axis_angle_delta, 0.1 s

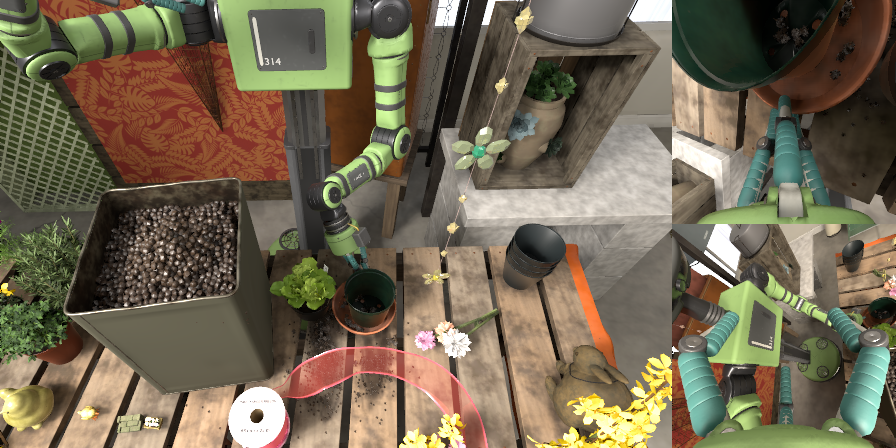R 330 -103 643, -35 80 -48, 93 37 -5, 102. L 457 159 32, 42 40 -82, 50 -85 -16, 10. Camera 970 96 867, -63 0 -78, 1 100 -2

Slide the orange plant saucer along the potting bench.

right position: -0.1 0.0 0.0; rotation: 0.06 -0.98 0.20 0.1
left position: 0.2 0.1 1.7; rotation: 0.05 -0.99 0.12 4.1; gripper: 0.0
